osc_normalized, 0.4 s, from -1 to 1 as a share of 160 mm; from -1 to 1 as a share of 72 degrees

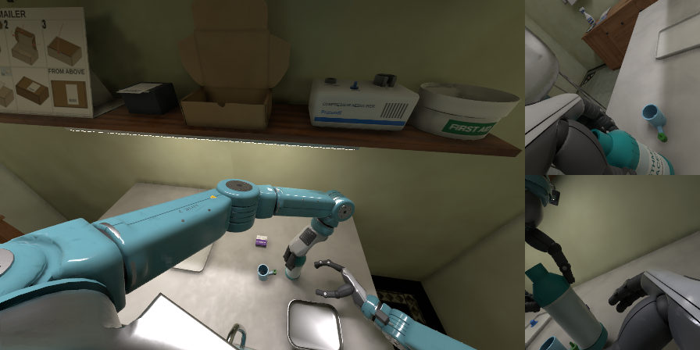R 396 -31 879, -25 93 -27, 97 26 -1, 70, tips 15 5 125, 21 89 126, 4 89 125. L 395 55 950, 0 0 -100, 89 -46 0, 45, tips 16 -15 124, 22 -75 126, 3 -75 126. Base. Camera 106 37 1514, 69 34 -64, 44 -90 0

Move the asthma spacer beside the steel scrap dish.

[0.000, 0.000, 0.000, 0.000, 0.000, 0.000, -0.46, 0.000, 0.000, 0.000, 0.000, 0.000, 0.000, 0.000, 0.000, 0.000, -0.097, -0.067, -0.044, -0.005, 0.004, -0.267, 0.37, 0.000, 0.000, 0.000, 0.000, 0.000, 0.000, 0.000, 0.000, 0.000, 0.000, 0.000, 0.000]
